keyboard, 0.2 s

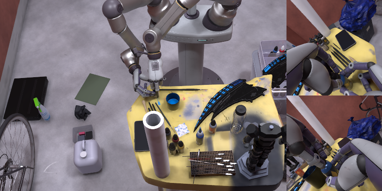R -99 1374 966, 84 26 -47, -48 -5 -88, 23, tips 16 30 136, 24 71 138, 6 70 137, -11 28 71. L -95 1327 962, -1 100 0, -7 0 100, 15, tips 18 -34 136, 24 -65 137, 6 -67 138, -11 -28 70. Camera 1423, -9 82 56, 99 11 0

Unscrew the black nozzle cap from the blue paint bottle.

R> x15 L> d1 s1 q22 x15
